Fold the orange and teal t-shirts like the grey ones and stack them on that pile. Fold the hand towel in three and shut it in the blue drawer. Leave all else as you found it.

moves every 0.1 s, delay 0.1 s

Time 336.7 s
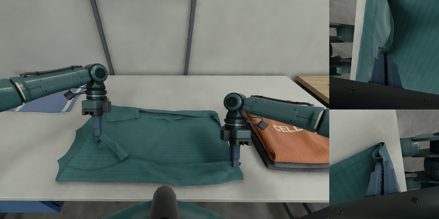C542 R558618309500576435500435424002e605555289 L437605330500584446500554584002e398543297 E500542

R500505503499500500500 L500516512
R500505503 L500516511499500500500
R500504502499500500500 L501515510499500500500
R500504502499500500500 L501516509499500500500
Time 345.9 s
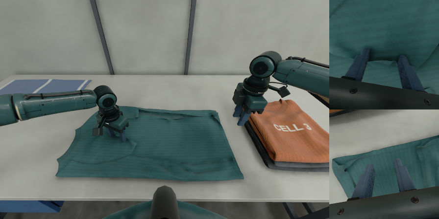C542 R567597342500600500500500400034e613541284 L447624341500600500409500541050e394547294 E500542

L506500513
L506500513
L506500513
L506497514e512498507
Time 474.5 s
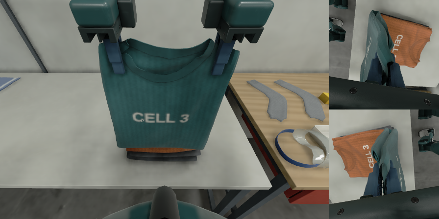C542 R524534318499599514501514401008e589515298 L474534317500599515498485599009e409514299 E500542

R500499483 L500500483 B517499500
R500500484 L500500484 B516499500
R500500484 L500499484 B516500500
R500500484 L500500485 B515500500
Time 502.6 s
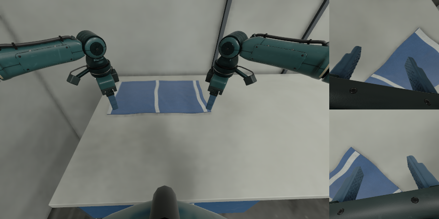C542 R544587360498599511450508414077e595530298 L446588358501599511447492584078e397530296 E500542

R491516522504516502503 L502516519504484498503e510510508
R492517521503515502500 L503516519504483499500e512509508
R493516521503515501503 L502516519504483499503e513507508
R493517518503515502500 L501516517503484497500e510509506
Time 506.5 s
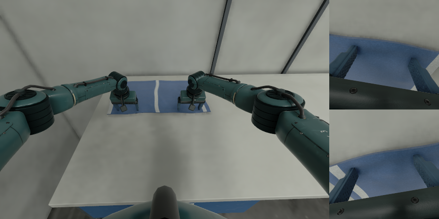C542 R530625391499596530400500497097e560554309 L448626389499596529400500497090e421553306 E500542

R501502500499500500503
hold
hold
R500502499500500500497
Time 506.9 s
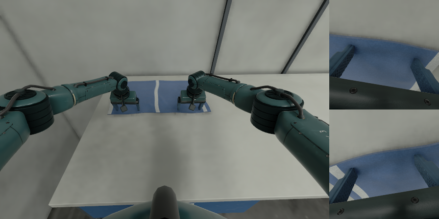C542 R531625391499596529400500497100e560554309 L448626388499596529400500497100e421553306 E500542

hold
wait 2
L500502500
L500503500
R500502500500500500503
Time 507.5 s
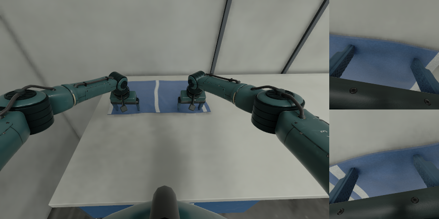C542 R530625391499596529400500497097e560554309 L448626388499596529400500497100e421553306 E500542

hold
hold
R500503500499500500497
hold
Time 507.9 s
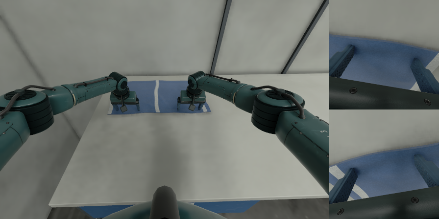C542 R530625391499596529400500497100e560554309 L448626389499596529400500497100e421553306 E500542

R500502500500500500490
hold
R501502500500500500510
hold
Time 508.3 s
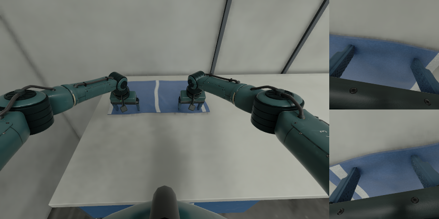C542 R530625391499596530400500497090e560554309 L448626389499596529400500497100e421553306 E500542

hold
hold
hold
hold
hold
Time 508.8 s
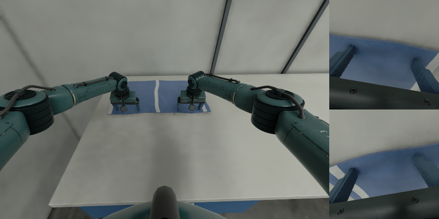C542 R530625391499596530400500497100e560554309 L448626389499596529400500497100e421553306 E500542

R502502490e517493499 L501502491e491494498
R505502479e533489498 L503503480e480491495
R509502469499500500500e542489494 L506503469
R510503463498500500500e541490492 L509503464499500500500
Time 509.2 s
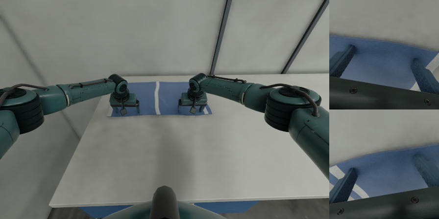C542 R531625386499595530400500497100e567552308 L449627383499595530400500497100e417551305 E500542

R511503460 L510503461498500500500
R512502460497500500500 L510503461
R513502460 L510503461498500501500
R512502460 L510503461497500501500
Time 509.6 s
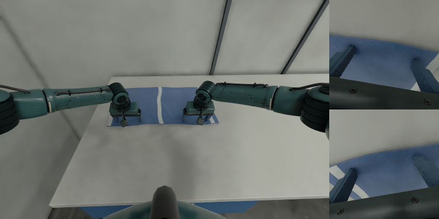C542 R536626370499596528400500497100e583548304 L454627367500596528400501497100e406548302 E500542

R512502460498500500500e528493486 L511503461e489496495
R512502461497500500500e525493486 L511504461e491496496
R512502461497500500500e524495485 L510504461498500501500e492497496
R511502463e522497485 L509504463
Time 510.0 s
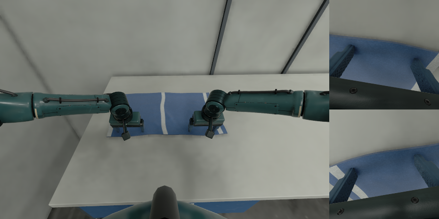C542 R541625353499597526400500497100e596545298 L459626351500596527400501497100e401546299 E500542

R507502476e514498490 L506503476498500501500
L502503490
R501502498
R501502499
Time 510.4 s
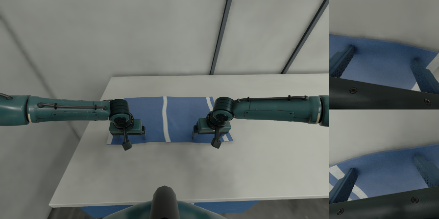C542 R543626345499597525400500497100e602544294 L461626343500597525400500496100e399546298 E500542

R502502497499500500500 L500503496
R505502484498500500500 L503503484498500501500
R509502470 L507503470
R511502463498500500500 L509503463498500500500
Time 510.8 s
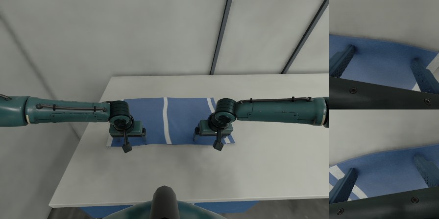C542 R544626341499597524400500497100e603544293 L462626338500597524400500496100e399546298 E500542

R511502461497500500500 L510503461497500500500
R511502462e517497483 L510503462
R511502462497500500500 L510503462498500501500
R511502461 L510503461497501501500e505502503
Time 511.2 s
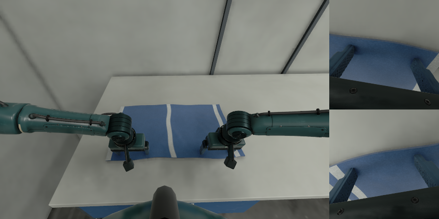C542 R549626325499598522400500496100e611543286 L466626323500598522400501496100e398548297 E500542

R511502461497501500500 L510503462e507503504
R511502462 L510502462498500500500e509505504
R511502463497500499500 L510502462497500500500
R510502465497500500500 L509502466497500501500
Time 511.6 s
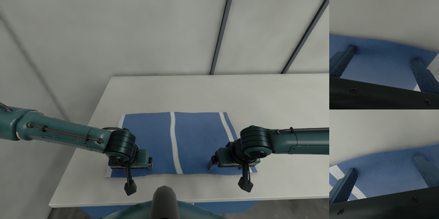C542 R553626309499598519400500497100e618543277 L471626307500598519400501497100e400549298 E500542

R508502470497500500500 L508502471497500500500
R505502482 L504502482498500500500
R502502493 L501502493
hold
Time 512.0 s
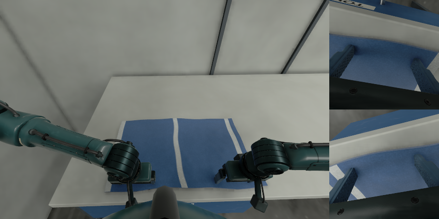C542 R556626300499599516400500497100e622544271 L473626297500599516400500497100e402552299 E500542

hold
R501488499498500500500 L500488499499500501500
R499476499497500500493 L499476502498500501493
R487476499497500500494 L492475515497500500494
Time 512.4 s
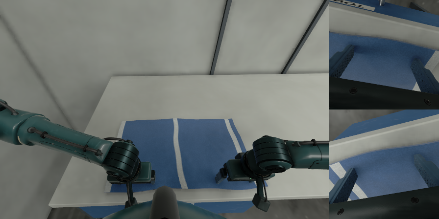C542 R556622299499599514400500497100e623543270 L473623297499599515400500497100e402551299 E500542

R474484499497500500488e484491528 L484481526496500500489
R467487500496500499500 L479485533496499500500
R467488499496500499488 L479486533496500500490
R468488498496500500500 L480485533496500501500e487484492
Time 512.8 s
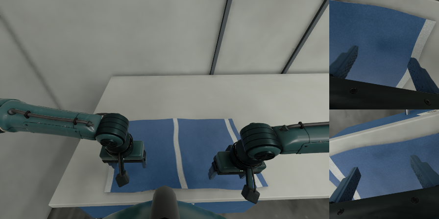C542 R543614299500600509400500497081e614539283 L465614309500600509400500497082e394542294 E500542

R468488499496500500494 L480485532496500501494
R468487499496500500500 L480485532496500500500
R467487499496500500494 L480485532496500500494
R467488499497500500500 L480485533496500501500
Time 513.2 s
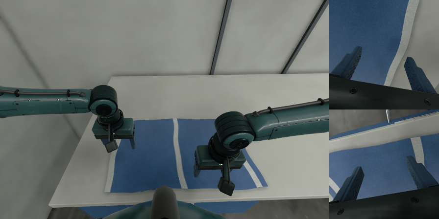C542 R531610298500600504400500497071e605538292 L458608322500600504400501497071e391538292 E500542

R470489499497500500500 L482486531497500501500
R481493499 L489491519
R493497500499500501500
L500500500500500500500
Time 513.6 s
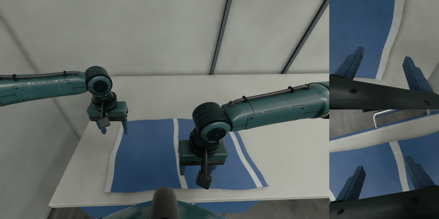C542 R520606298501600500400501497069e594536300 L452603332500600500400500497070e391536292 E500542

hold
hold
hold
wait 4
R482502499500500499497e479499511 L500503509500500500497
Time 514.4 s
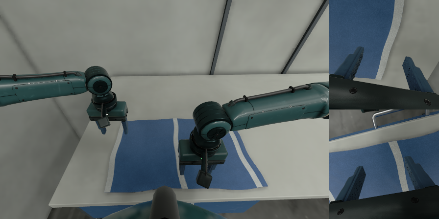C542 R520606298500600500400500497069e594536299 L452603332500600500400500497070e390536292 E500542

R463504499500500499494e459500520 L499506519e508500507
R455505500 L498507523500500499495e510500508
R455505499500500500496 L498506523500500499493
R456506498 L499508522
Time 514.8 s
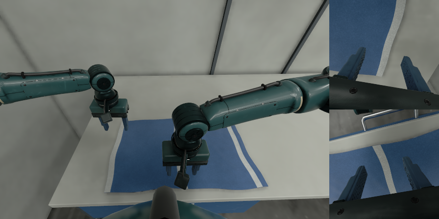C542 R508607298501600500400501497063e580537306 L451605338501600500400501497063e393537294 E500542

R456504499500500499497 L498506523500500499497
R456504499 L498506523
R456505498500500500497 L499507522501500499497
R456505499 L499507522
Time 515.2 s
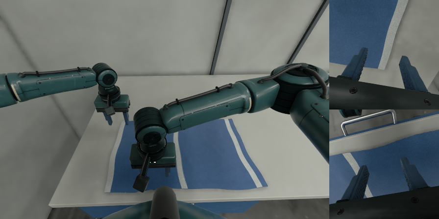C542 R489609298503600500400502497056e560540310 L450608348502600499400502497057e398540297 E500542

R456505499501500500496e455503497 L499506523500500499496
R455505499 L498506523
R457505499500499499497 L498507521501500500497
R465511499 L499512513501500499500
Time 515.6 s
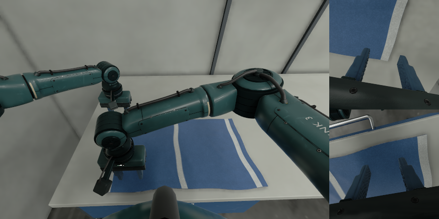C542 R469611297503600500400503497049e540542309 L450611358503600499400503497050e404542301 E500542

R472517499500500499497 L500517504500500498497
R476520499 L500520500
R478518500501500499500 L500518500501500499500e501506500
R487511500 L500511500
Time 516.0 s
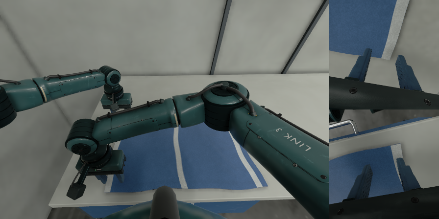C542 R456618296505600499400505497043e526547304 L449618361505600500400505497044e406546302 E500542

hold
L501500500
R500500501
hold
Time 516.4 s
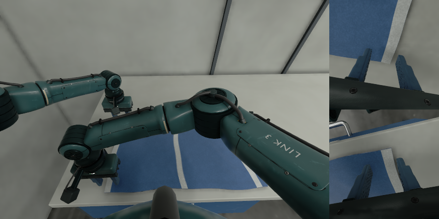C542 R453621296506600500400506497043e522549302 L449621361505600500400505497044e406547302 E500542

R500501500 L500502500
R501508500 L500510500
R503516500 L500517500
R502514500 L500515500
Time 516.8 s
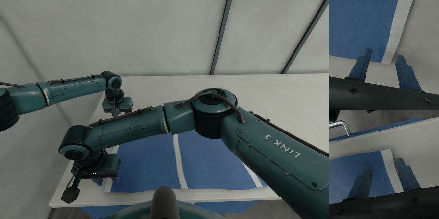C542 R453622297506600500400506497043e522550302 L449622361505600500400505497044e407548302 E500542

R501508500 L501508500500500499500
R500504500 L500504500
R500503500 L500504500
R500502500
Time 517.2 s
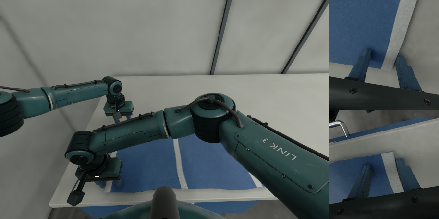C542 R453626297506600500400506497043e522552302 L450627361506600500400506497044e407550302 E500542

L500503500
R500501500
hold
hold
R500502500
R500503500
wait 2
R501502500500500500495 L501503500500500500495
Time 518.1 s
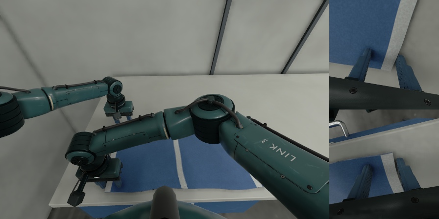C542 R453627297506600501400506497043e522553302 L450627362506600500400506497044e407550302 E500542

R502502500500500500490 L502503500500500500490
R503502500 L503503500
R503502500499500500494 L503503500500500500494
R504502501 L503503500
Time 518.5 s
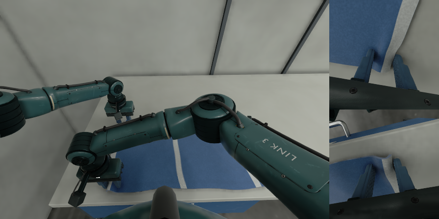C542 R454627297507600501400507497029e523553302 L450627362506600501400506497030e408550302 E500542

R503503501500500501495 L503503500500500500496
R503502500e503497502 L503503500
R503502500500500500495 L503503500499500500494
R504503500 L504503500
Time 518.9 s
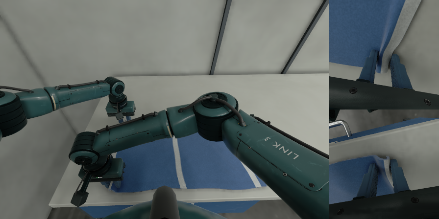C542 R455627297506600501400506497019e524552303 L452627362506600501400506497020e409551302 E500542

R504503500500500500495 L503503500500500500495
R504503501 L503503500
R503503501499500500496 L503502500500500500496
R504503501 L504502500
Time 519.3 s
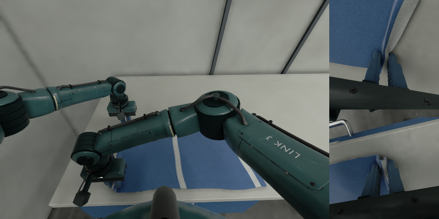C542 R457627297506600501400506497010e525552303 L453627362506600500400506497011e410551303 E500542

R504503501500500500497 L503503500
hold
R501503500500500500503
hold
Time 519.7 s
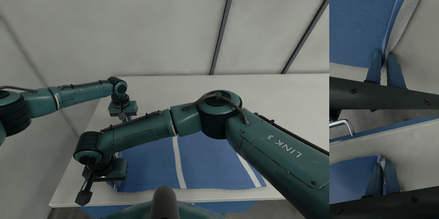C542 R458627297506600500400506497006e526552304 L454627362506600500400506497011e410551303 E500542

R501503500500500500497 L501503500500500500496
hold
hold
hold
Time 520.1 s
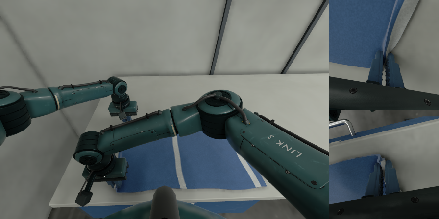C542 R458627297506600500400506497006e526552304 L454627362506600500400506496007e410551303 E500542

hold
R500503500500500500490
hold
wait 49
R502493500499500504500 L502492500500500504500
